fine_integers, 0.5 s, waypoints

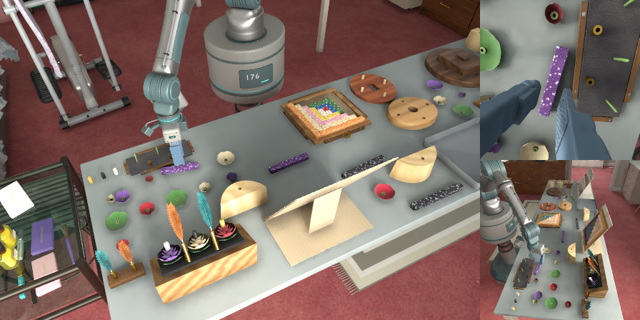R 560 -401 58, 1 0 -100, -100 8 -1, 27. Base. Camera 1384 -395 860, -67 15 -73, 27 96 -5
56034,-40136,5845,-21233,23040,-96,2659,0,0,0

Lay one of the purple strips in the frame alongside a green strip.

56403,-38671,1876,-21297,23081,-102,2659,2,-5,0
